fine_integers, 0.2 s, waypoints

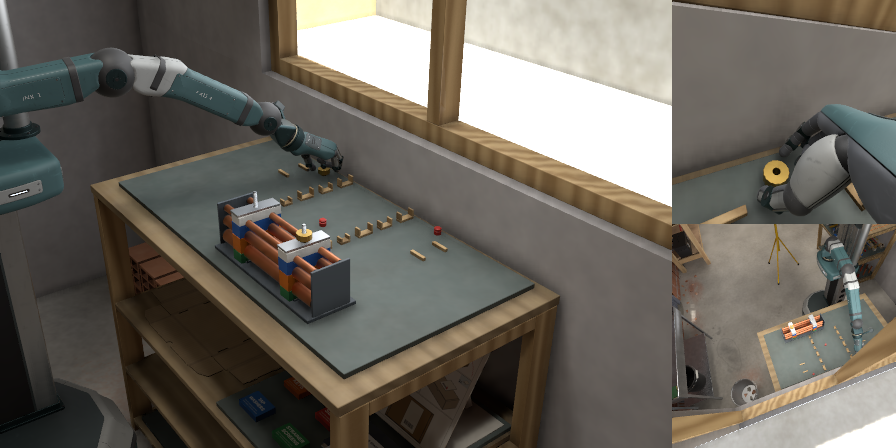R 151 820 33, -38 37 -85, 69 72 0, 26, tips 15 18 124, 16 76 125, 6 43 75. Base. Camera 1665 -190 853, -73 50 -47, 57 82 -1
15096,82011,3264,-9734,-24218,-2807,2604,1548,1831,12398,1553,7564,12496,617,4307,7459,0,0,0

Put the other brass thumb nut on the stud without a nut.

15138,81950,2833,-9710,-24205,-2808,2578,1557,1807,12399,1554,7569,12493,586,4306,7471,4,0,-2
